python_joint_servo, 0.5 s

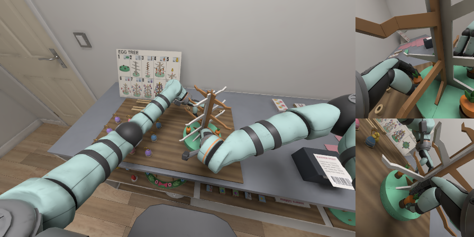R joints 94 39 -95 131 73 -113 153, 414 -41 79, 17 -3 -99, 99 4 17, 17, tips 12 23 105, 20 53 105, 5 52 105. L joints 67 11 -21 47 117 -100 -8, 548 -33 74, -43 -31 -85, -29 94 -20, 17, tips 13 -24 104, 21 -54 106, 5 -54 105. Torso joints 244. Base. Head 10 41. Camera 142 14 518, 66 13 -74, 16 -99 -2
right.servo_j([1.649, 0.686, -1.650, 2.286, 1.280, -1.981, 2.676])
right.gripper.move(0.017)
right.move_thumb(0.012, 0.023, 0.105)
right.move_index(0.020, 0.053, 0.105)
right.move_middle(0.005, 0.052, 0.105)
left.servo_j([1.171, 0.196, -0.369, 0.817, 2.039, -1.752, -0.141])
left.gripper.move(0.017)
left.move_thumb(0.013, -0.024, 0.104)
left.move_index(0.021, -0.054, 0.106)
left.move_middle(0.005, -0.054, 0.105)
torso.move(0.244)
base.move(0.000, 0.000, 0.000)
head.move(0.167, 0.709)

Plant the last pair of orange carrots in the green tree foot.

right.gripper.move(0.026)
right.move_thumb(0.012, 0.018, 0.105)
right.move_index(0.020, 0.058, 0.105)
right.move_middle(0.005, 0.057, 0.105)
left.servo_j([1.177, 0.193, -0.368, 0.807, 2.045, -1.761, -0.145])
left.gripper.move(0.026)
left.move_thumb(0.013, -0.019, 0.105)
left.move_index(0.021, -0.059, 0.106)
left.move_middle(0.005, -0.058, 0.105)
